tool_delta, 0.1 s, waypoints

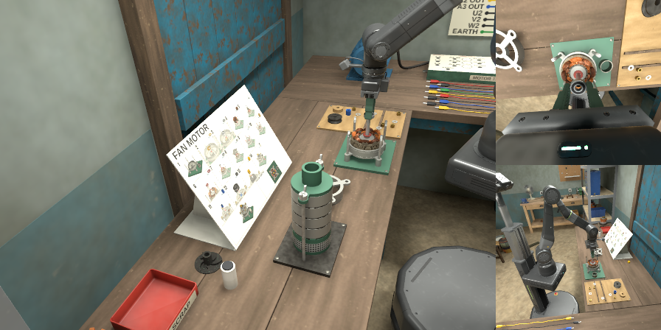R 327 561 1075, 0 100 0, 41 0 91, 31. Base. Camera 726, -5 56 83, 100 9 0

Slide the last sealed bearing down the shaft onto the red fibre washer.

R500499505500500500490 B500499500
